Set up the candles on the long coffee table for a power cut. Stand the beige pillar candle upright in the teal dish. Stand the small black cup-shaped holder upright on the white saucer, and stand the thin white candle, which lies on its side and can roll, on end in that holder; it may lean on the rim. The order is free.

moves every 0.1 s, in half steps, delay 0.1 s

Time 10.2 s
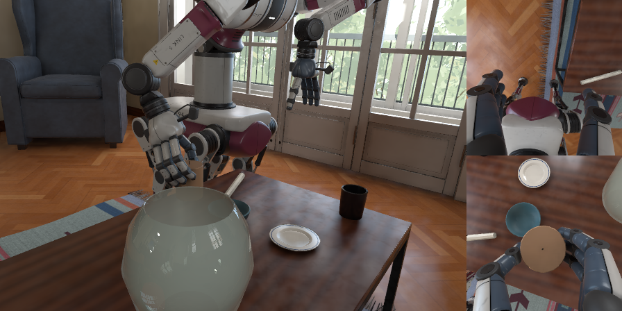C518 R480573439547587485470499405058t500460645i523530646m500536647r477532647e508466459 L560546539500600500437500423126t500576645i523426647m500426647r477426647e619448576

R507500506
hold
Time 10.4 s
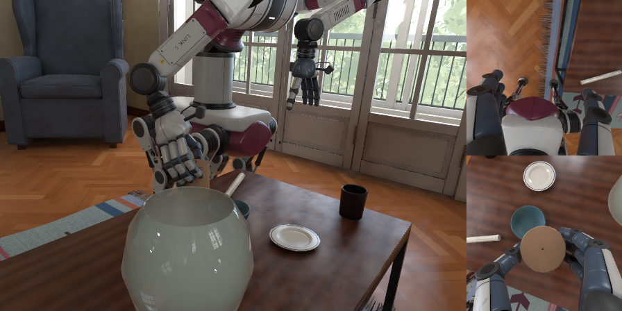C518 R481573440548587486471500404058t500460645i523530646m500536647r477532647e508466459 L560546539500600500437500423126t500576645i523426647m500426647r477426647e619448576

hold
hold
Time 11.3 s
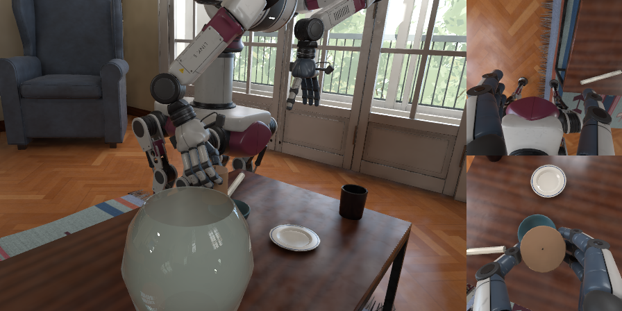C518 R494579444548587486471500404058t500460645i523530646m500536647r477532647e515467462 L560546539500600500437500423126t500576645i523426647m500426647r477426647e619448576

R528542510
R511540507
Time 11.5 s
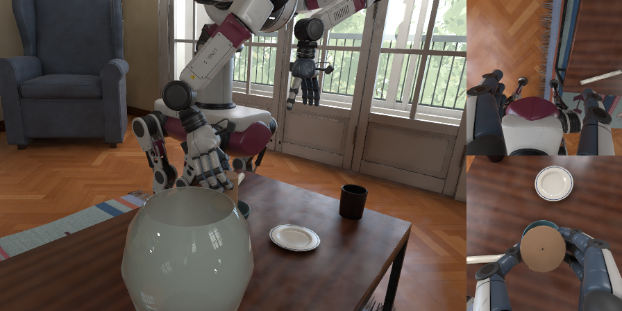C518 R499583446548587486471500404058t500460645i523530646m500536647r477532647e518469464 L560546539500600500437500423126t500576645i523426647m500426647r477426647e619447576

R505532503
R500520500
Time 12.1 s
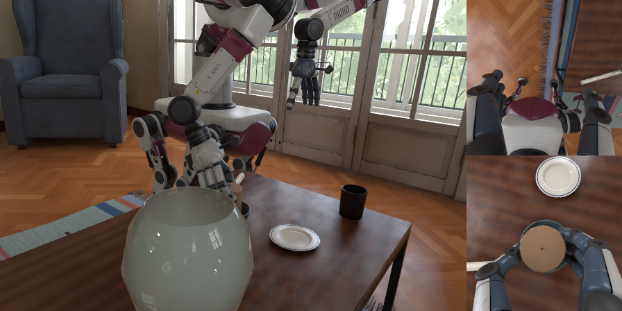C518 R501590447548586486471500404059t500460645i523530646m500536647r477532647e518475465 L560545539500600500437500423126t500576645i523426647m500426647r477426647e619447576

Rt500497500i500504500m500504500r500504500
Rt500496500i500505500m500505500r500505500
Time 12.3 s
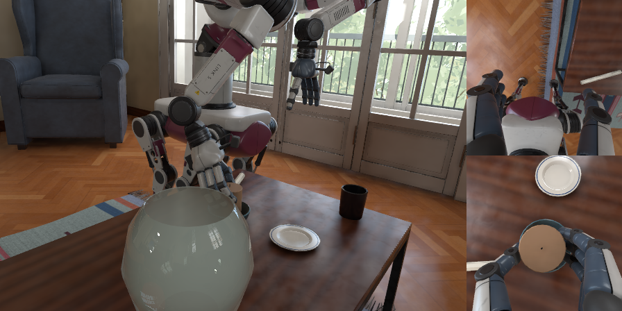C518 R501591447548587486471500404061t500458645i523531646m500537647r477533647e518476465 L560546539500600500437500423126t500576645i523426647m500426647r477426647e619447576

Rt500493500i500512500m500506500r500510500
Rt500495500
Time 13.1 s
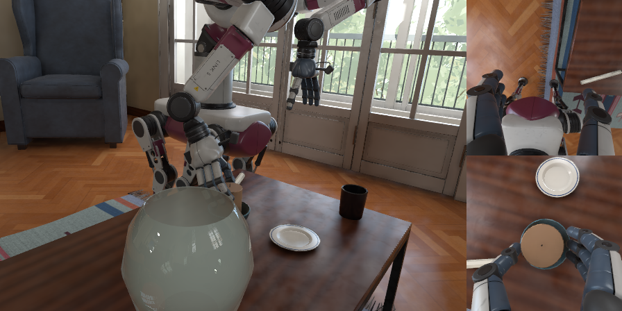C518 R500587447548587486471500404074t500453645i523545647m500545647r477544647e518473464 L560545539500600500437500423126t500576645i523426647m500426647r477426647e619447576

R530430515500506498500m500502500e534434514
R569456519500510498500t500497500i500503500m500503500r500503500e555446531
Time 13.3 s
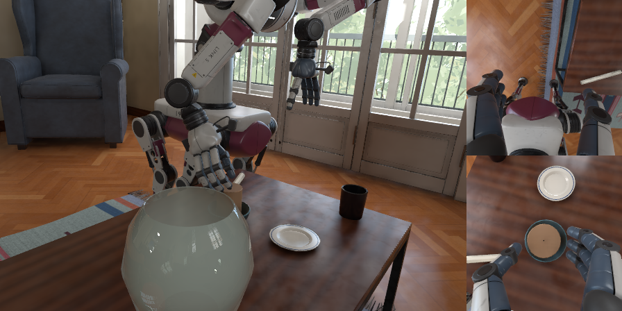C518 R499578448547587485471500404076t500452645i523546646m500546647r477546647e520465464 L560545539500600500437500423126t500576645i523426647m500426647r477426647e619447576

R596480521500512500500t500498500
R604492521500514500500t500497500i500502500m500502500r500502500
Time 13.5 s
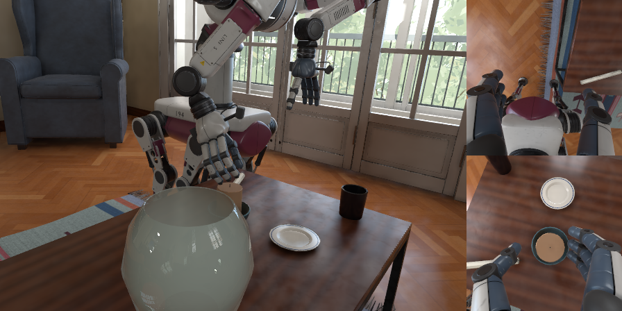C518 R505573450547587483467500405078t500451645i523547647m500547647r477547647e525459467 L560546539500600500437500423126t500576645i523426647m500426647r477426647e619447576

R606498519502514500500t500498500
R606500519502512500500t500498500i500502500m500502500r500502500
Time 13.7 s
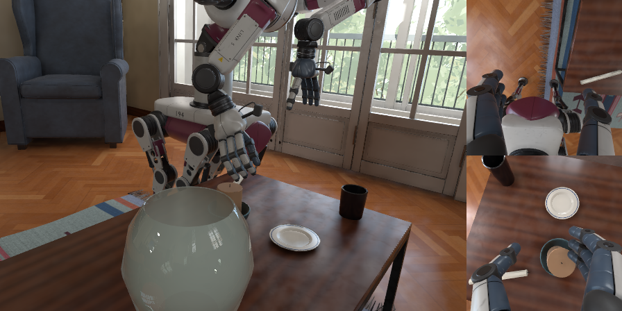C518 R516572452546587481463500407080t500450645i523548647m500548647r477548647e531455471 L560545539500600500437500423126t500576645i523426647m500426647r477426647e619447576

R608498520500512500500e555474555
R608498520500514500500t500498500i500502500m500502500r500503500e553478559
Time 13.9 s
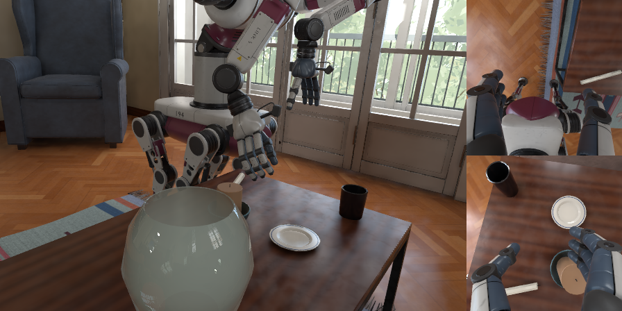C518 R528572454545587479458500409082t500449645i523549647m500549647r477549647e537452476 L560545539500600500437500423126t500576645i523426647m500426647r477426647e619447576

R606498519500514500500t500498500i500502500m500502500r500502500e548478560
R606498519500514500500t500497500i500502500m500502500r500502500
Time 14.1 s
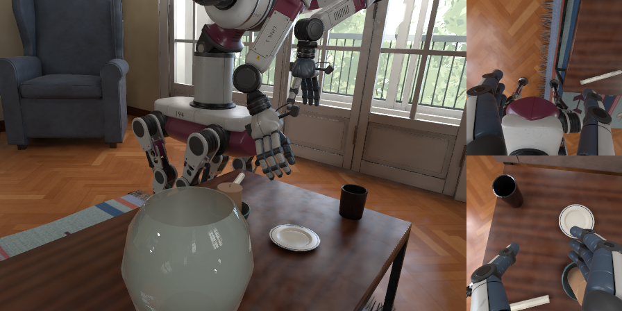C518 R542572456544587477452500412084t500448645i523550647m500550647r477551647e545448486 L560545539500600500437500423126t500576645i523426647m500426647r477426647e619447576

R606500521500514500500i500502500m500502500
R606500519498514500500t500497500i500502500m500502500r500502500
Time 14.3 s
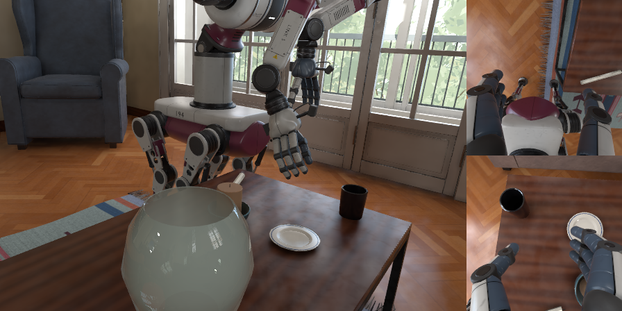C518 R550572458543587475449500414086t500447645i523551647m500551647r477551647e547447489 L560545539500600500437500423126t500576645i523426647m500426647r477426647e619447576

R605506517498512500500t500498500i500502500m500502500
R599514516500512500500r500502500e520508531
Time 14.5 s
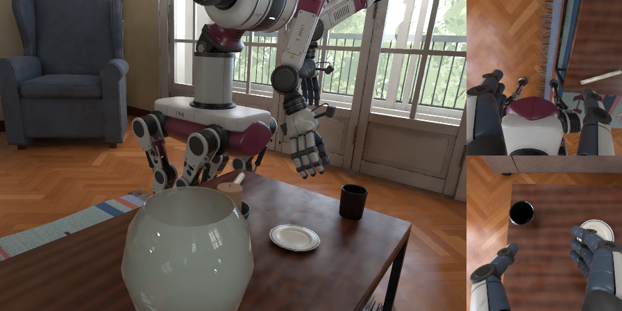C518 R562572459541587472445500417088t500446645i523552647m500552647r477552647e551446494 L560546539500600500437500423126t500576645i523426647m500426647r477426647e619447576

R580528509500508500500
R557536502500506498500
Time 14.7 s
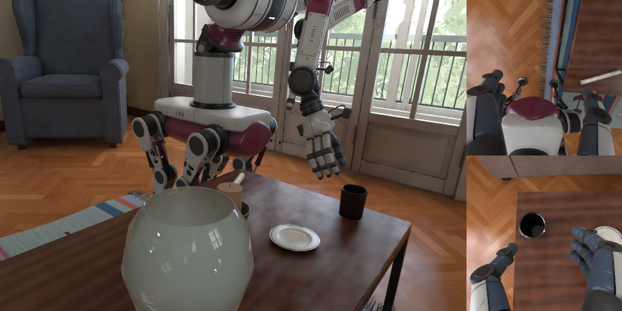C518 R572574461540587470441500419090t500445645i523553647m500553647r477553647e553446498 L560545539500600500437500423126t500576645i523426647m500426647r477426647e619448576

R531530497
R513518497
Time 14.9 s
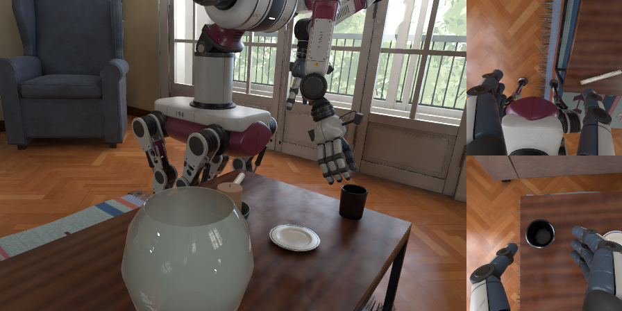C518 R580578461540587470439500421090t500445645i523553647m500553647r477553647e555452499 L560545539500600500437500423126t500576645i523426647m500426647r477426647e619448576

hold
hold
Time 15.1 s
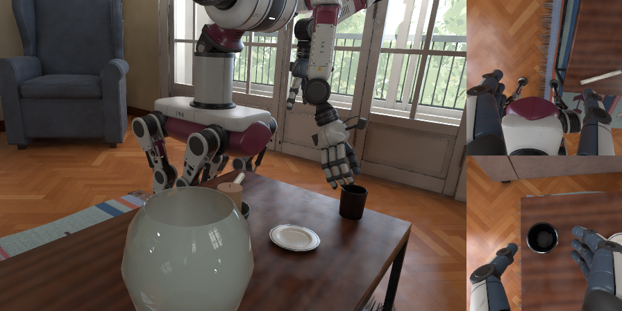C518 R580580461540587470439500421090t500445645i523553647m500553647r477553647e555453499 L560545539500600500437500423126t500576645i523426647m500426647r477426647e619448576

hold
R501504504
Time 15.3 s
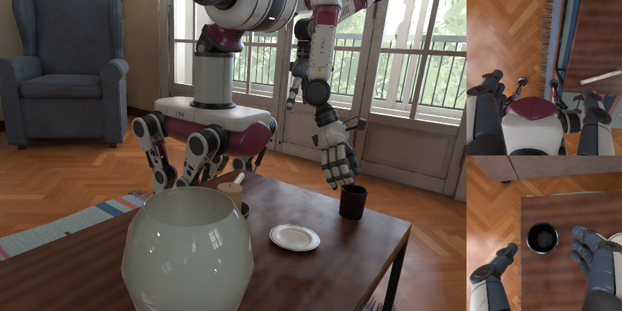C518 R580580461540586470439500421090t500445645i523553647m500553647r477553647e555452499 L560545539500600500437500423126t500576645i523426647m500426647r477426647e619448576

R507512508t500501500
R511528505i500499500m500499500r500499500
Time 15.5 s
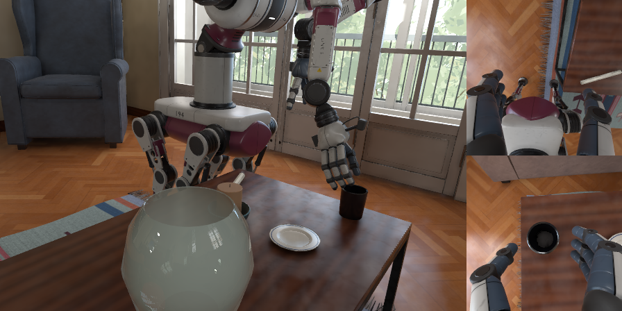C518 R581580461540586470439500421090t500445645i523553647m500553647r477553647e555453499 L560545539500600500437500423126t500576645i523426647m500426647r477426647e619448576

R513542497t500502500i500498500m500498500r500497500
R512550492t500504500m500499500r500499500
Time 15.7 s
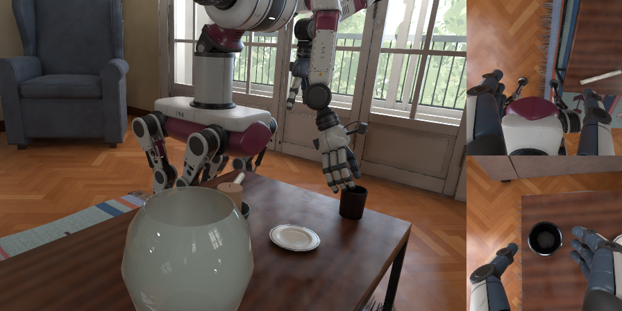C518 R582584462540587470439500421089t500446645i523553647m500553647r477553647e555455500 L560545539500600500437500423126t500576645i523426647m500426647r477426647e619448576

R512548490t500503500i500497500m500497500r500498500
R508536492t500510500i500489500m500489500r500490500
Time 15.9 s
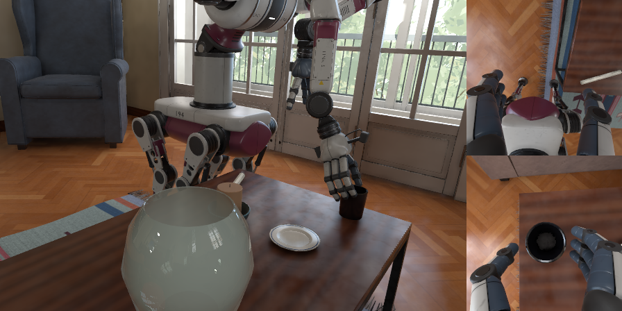C518 R583589461540587470439500421087t500447645i523552647m500552647r477552647e555461499 L560545539500600500437500423126t500576645i523426647m500426647r477426647e619448576

R505522495t500510500i500488500m500488500r500489500
R502510498i500488500m500488500r500489500
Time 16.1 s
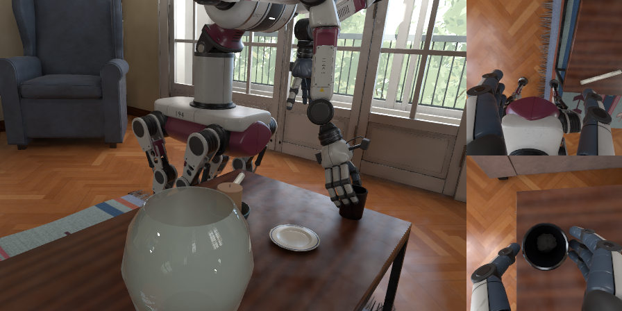C518 R584593460540587470439500421077t500451645i523546647m500546647r477547647e554465498 L560545539500600500437500423126t500576645i523426647m500426647r477426647e619448576

Rt500506500i500488500m500488500r500488500
Rt500505500i500488500m500488500r500488500
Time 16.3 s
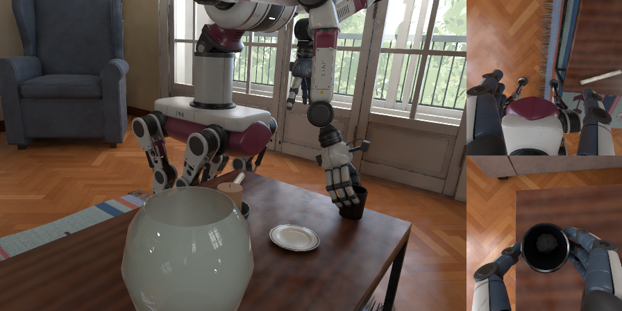C518 R584593460540587470439500421066t500456645i523539647m500540647r477541647e554466498 L560545539500600500437500423126t500576645i523426647m500426647r477426647e619448576

Rt500506500i500495500m500501500r500489500
Rt500503500i500495500r500495500
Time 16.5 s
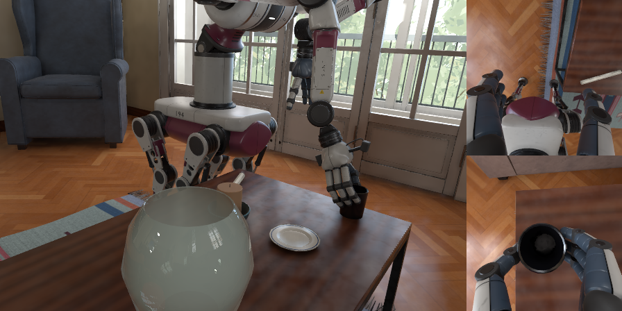C518 R584593460540586470439500421059t500458645i523532647m500535647r477532647e554467498 L560545539500600500437500423126t500576645i523426647m500426647r477426647e619448576

Rt500502500i500499500m500497500r500500499
Rt500505499i500496499m500493499r500499499
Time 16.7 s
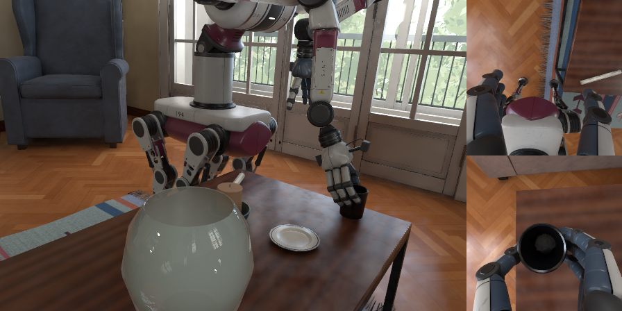C518 R584593460540586470439500421061t500459645i523532647m500538647r477530647e554467498 L560545539500600500437500423126t500576645i523426647m500426647r477426647e619448576

Rt500510499i500494499m500491499r500497499
Rt500511499i500493499m500493499
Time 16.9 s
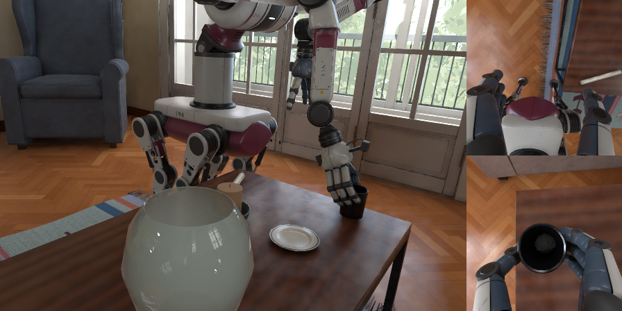C518 R584594460540586470439500421057t500460645i523532647m500535647r477529646e554466498 L560545539500600500437500423126t500576645i523426647m500426647r477426647e619448576

Rt500512499i500492499m500492499r500496500
Rm500491499
hold
Rt500511498
hold
R500498500
R500486500
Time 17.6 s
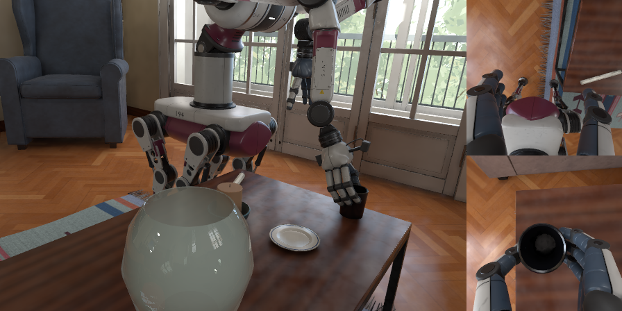C518 R584594460540587470439500421056t500460645i523531647m500534647r477528646e554466498 L560545539500600500437500423126t500576645i523426647m500426647r477426647e619448576

R500470500
R497448497e505450507
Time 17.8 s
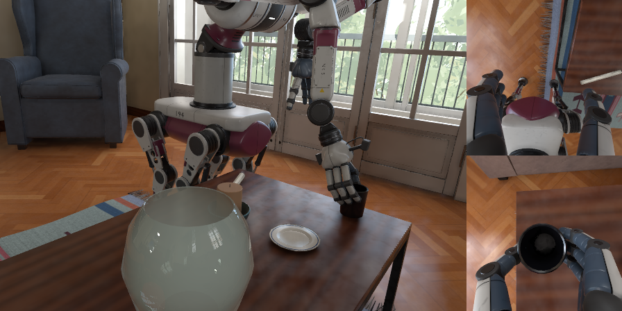C518 R584592460540586470439500421056t500460645i523531647m500534647r477529646e554466498 L560546539500600500437500423126t500576645i523426647m500426647r477426647e619448576

R487432495500504500500e503434507
R464434486500510502500
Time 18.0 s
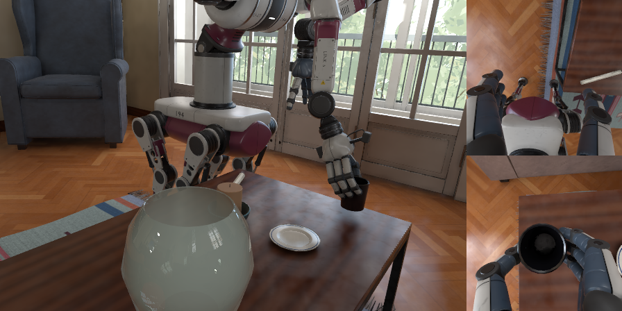C518 R583583459540586469438500421056t500460645i523531647m500534647r477528646e555457499 L560545539500600500437500423126t500576645i523426647m500426647r477426647e619447576

R439450478500516502500
R423472471500522500500
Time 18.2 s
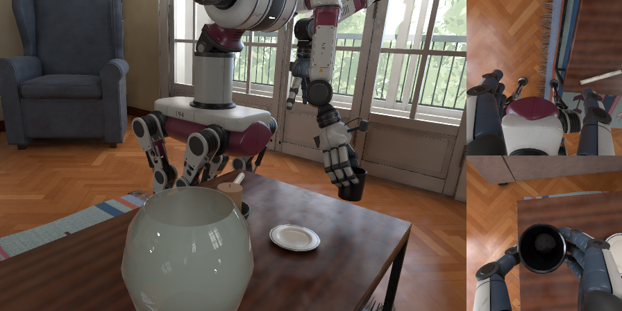C518 R579579458538587467435500424056t500460645i523531647m500534647r477528646e555453499 L560545539500600500437500423126t500576645i523426647m500426647r477426647e619447576

R413486466500524500500
R409494466500526500500e480494469
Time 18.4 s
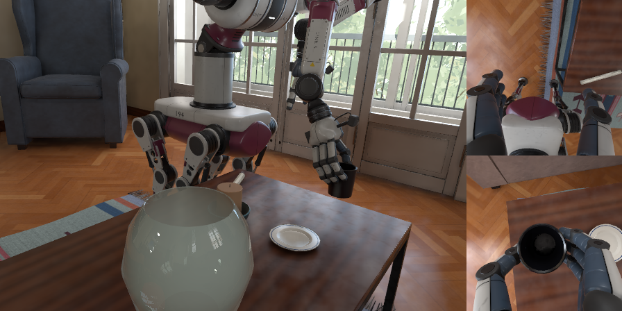C518 R570576455535586464429500430056t500460645i523531647m500534647r477528646e553449496 L560546539500600500437500423126t500576645i523426647m500426647r477426647e619447576

R409494466500526500500e480496469
R409496466500524500500e477498466
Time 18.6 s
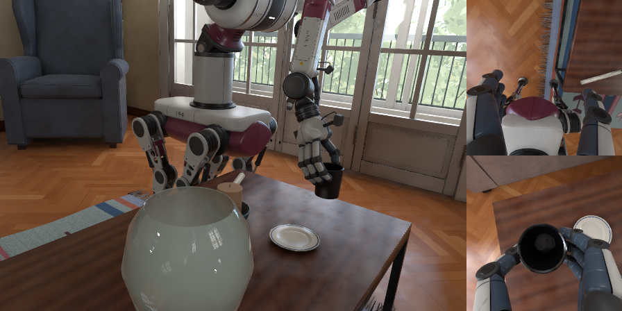C518 R561576451532586461423500437056t500460645i523531647m500534647r477528646e551449493 L560545539500600500437500423126t500576645i523426647m500426647r477426647e619447576

R413496466502524500500e473498463
R424496471500522500500
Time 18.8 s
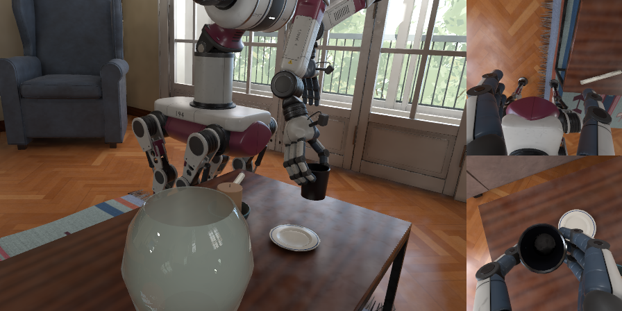C518 R551576447529586459417500444056t500460645i523531647m500534647r477528646e548448489 L560545539500600500437500423126t500576645i523426647m500426647r477426647e619447576

R440496476500518502500
R460498485500510502500
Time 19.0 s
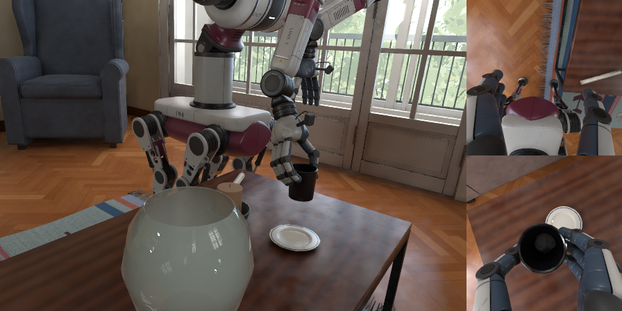C518 R543575445525586457413500450056t500460645i523531647m500534647r477528646e545448486 L560545539500600500437500423126t500576645i523426647m500426647r477426647e619447576

R479498491500506500500
R492498498
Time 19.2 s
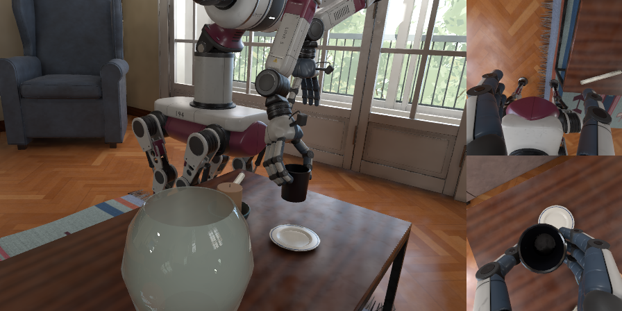C518 R539575443524587456412500453056t500460645i523531647m500534647r477528646e543448483 L560545539500600500437500423126t500576645i523426647m500426647r477426647e619447576

hold
hold
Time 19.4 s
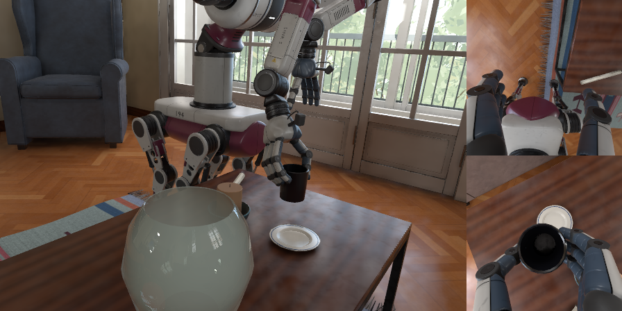C518 R539575443523587456411500454056t500460645i523531647m500534647r477528646e543448483 L560545539500600500437500423126t500576645i523426647m500426647r477426647e619447576

R500500500
R500502498
R499506487
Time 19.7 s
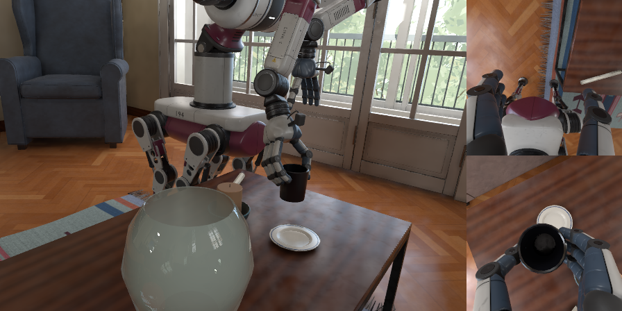C518 R539575443523587456411500454056t500460645i523531647m500534647r477528646e543448483 L560545539500600500437500423126t500576645i523426647m500426647r477426647e619447576

R498514471
R499526449
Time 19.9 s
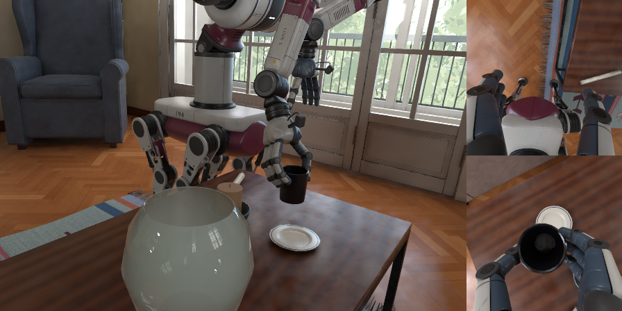C518 R539576441523587456411500454056t500460645i523531647m500534647r477528646e543449482 L560545539500600500437500423126t500576645i523426647m500426647r477426647e619447576

R499538432
R497544430
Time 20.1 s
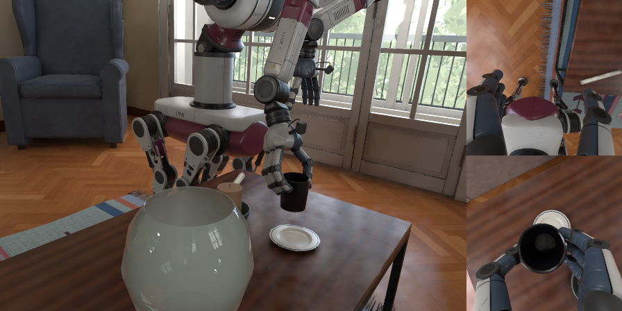C518 R539579435523587456411500454056t500460645i523531647m500534647r477528646e540451479 L560545539500600500437500423126t500576645i523426647m500426647r477426647e619447576

R497546438e470552471
R497544456
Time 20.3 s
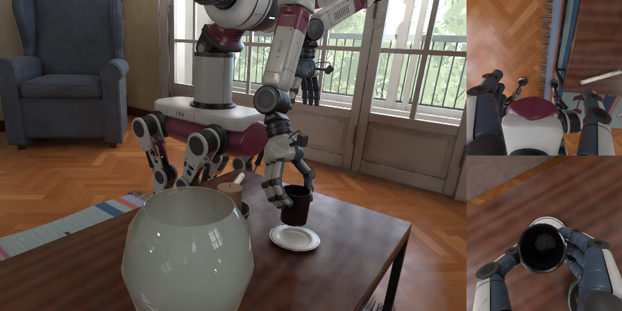C518 R539584428523587456411500454056t500460645i523531647m500534647r477528646e536456475 L560545539500600500437500423126t500576645i523426647m500426647r477426647e619447576

R499542475
R500530492
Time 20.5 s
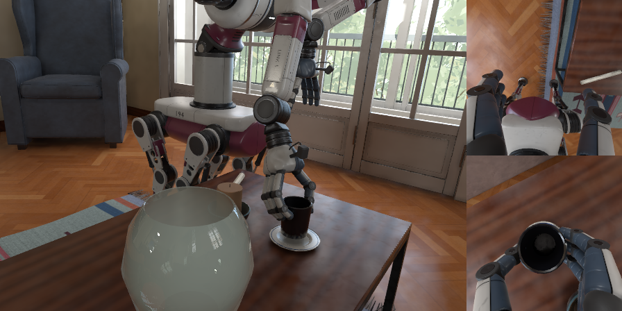C518 R538589423523587456411500454056t500460645i523531647m500534647r477528646e533462473 L560545539500600500437500423126t500576645i523426647m500426647r477426647e619447576

R500516498t500509499i500494499m500494499r500497499
R500506500t500503500i500498500m500498500r500499500
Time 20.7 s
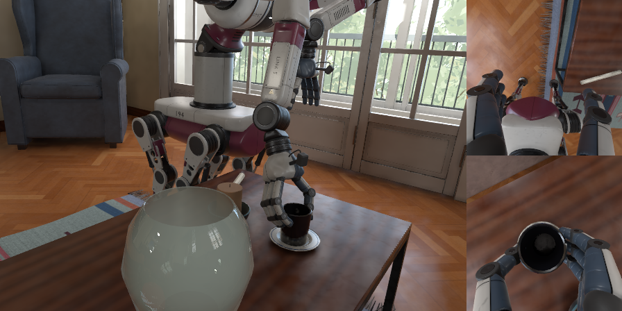C518 R538592423523587456411500454056t500460645i523531647m500534647r477528646e532466472 L560545539500600500437500423126t500576645i523426647m500426647r477426647e619447576

R500504500t500499500i500501500m500501500r500501500
Rt500498500i500502500m500502500r500503500
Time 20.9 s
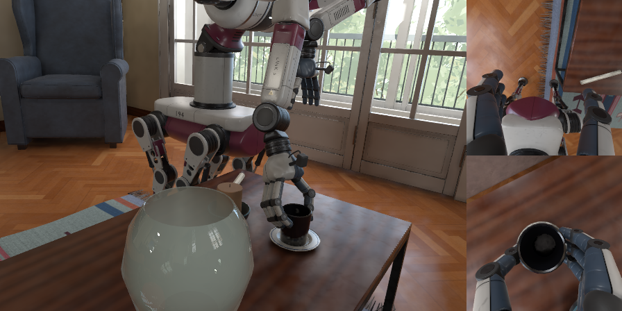C518 R538592423523587456411500454057t500459645i523531647m500534647r477528646e532466472 L560545539500600500437500423126t500576645i523426647m500426647r477426647e619447576

Rt500497500i500504500m500504500r500504500
Rt500496500i500504500m500505500r500505500
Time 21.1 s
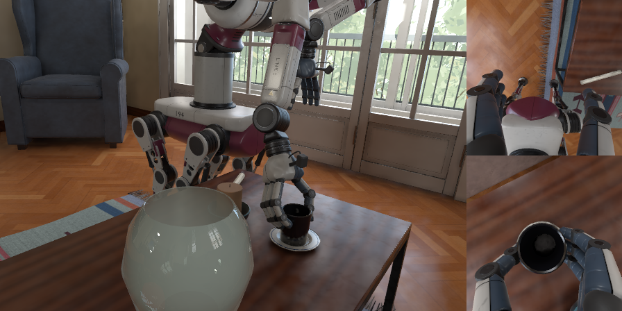C518 R538593423523587456411500454060t500458645i523533647m500536647r477530646e532467472 L560546539500600500437500423126t500576645i523426647m500426647r477426647e619447576

Rt500491500i500513500m500510500r500515500
Rt500494500
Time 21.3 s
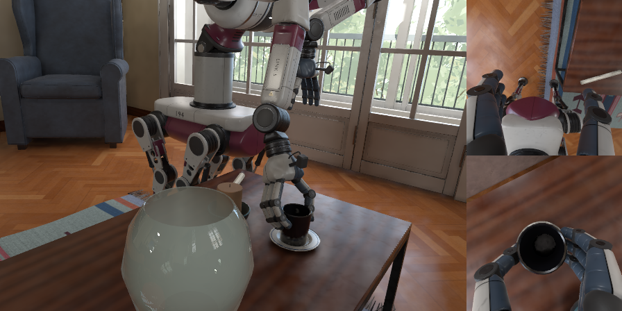C518 R538593423523587456411500454065t500456645i523535647m500539647r477533646e532467472 L560545539500600500437500423126t500576645i523426647m500426647r477426647e619447576

Rt500498500
R500498502t500500499r500505500
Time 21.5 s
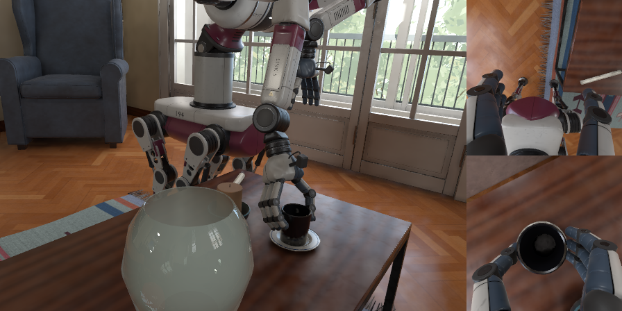C518 R538593423523587456411500454075t500452645i523544647m500545647r477543647e532467472 L560545539500600500437500423126t500576645i523426647m500426647r477426647e619447576

R497482505t500501500
R493462511t500499500i500502500m500501500r500502500
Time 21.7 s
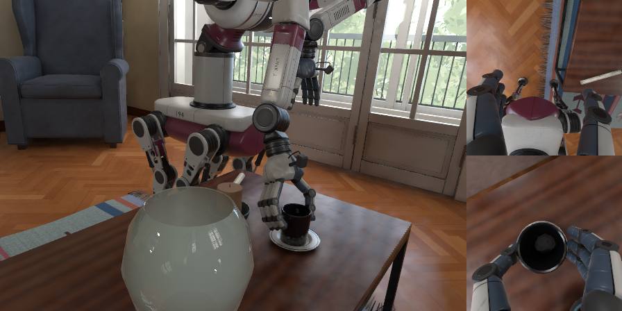C518 R538592423523587456411500454076t500452645i523546647m500546647r477546647e532465472 L560546539500600500437500423126t500576645i523426647m500426647r477426647e619447576

R489434522500502500500
R482418537503504503500t500501500i500500499r500499500e517414516
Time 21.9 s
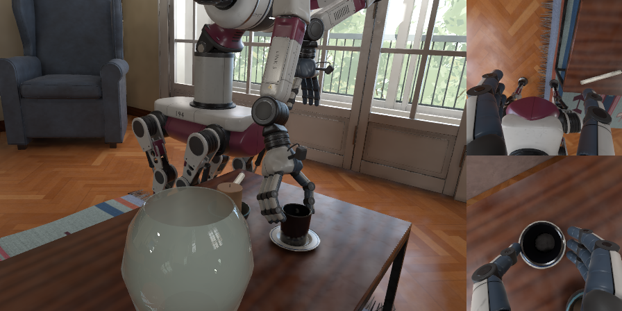C518 R537587425523587456411500454076t500452645i523546647m500546647r477546647e532463472 L560545539500600500437500423126t500576645i523426647m500426647r477426647e619447576

R471436557509514504500t500505500i500498500m500498500r500497500
R459470575515524507500t500504500i500497500
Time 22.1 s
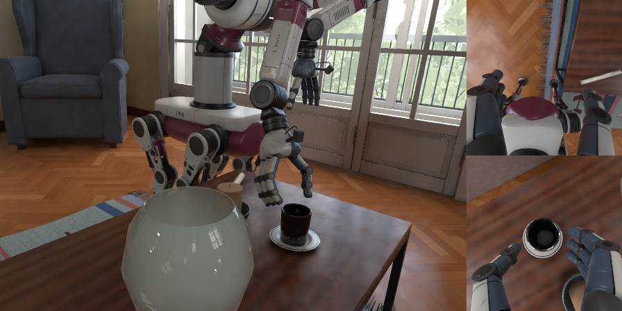C518 R535578429522587456410500456076t500452645i523546647m500546647r477546647e534454474 L560545539500600500437500423126t500576645i523426647m500426647r477426647e619447576

R455498584521530509500t500502500i500499500m500500499r500499500
R454510586523532507500t500505500i500496500m500497500r500497500 L500500500
